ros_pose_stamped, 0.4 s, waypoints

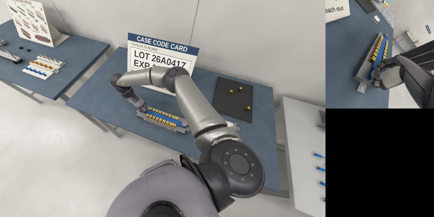R 467 -52 59, 0 0 -100, -87 -50 0, 21, tips 13 22 104, 20 55 105, 5 55 105, -9 36 47. Base. Head -24 61. Camera 113 -27 648, 45 -20 -87, -41 -91 0
pose: {position: {x: 0.4671, y: -0.0515, z: 0.0591}, orientation: {x: -0.865, y: 0.501, z: 0.001, w: 0.001}}
gripper: {position: 0.0208}
thumb: {thumb_x: 0.0130, thumb_y: 0.0215, thumb_z: 0.1045}
index: {index_x: 0.0204, index_y: 0.0545, index_z: 0.1054}
middle: {middle_x: 0.0046, middle_y: 0.0553, middle_z: 0.1048}
ring: {ring_x: -0.0086, ring_y: 0.0356, ring_z: 0.0470}
base: {forward: 0.0000, left: 0.0000, turn_left: 0.000}
head: {pan: -0.417, tilt: 1.057}

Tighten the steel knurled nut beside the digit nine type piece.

pose: {position: {x: 0.4665, y: -0.0521, z: 0.0591}, orientation: {x: -0.533, y: 0.846, z: -0.001, w: 0.001}}
gripper: {position: 0.0066}
thumb: {thumb_x: 0.0140, thumb_y: 0.0335, thumb_z: 0.1013}
index: {index_x: 0.0192, index_y: 0.0485, index_z: 0.1037}
middle: {middle_x: 0.0045, middle_y: 0.0496, middle_z: 0.1027}
ring: {ring_x: -0.0085, ring_y: 0.0347, ring_z: 0.0478}
base: {forward: -0.0002, left: -0.0002, turn_left: 0.000}
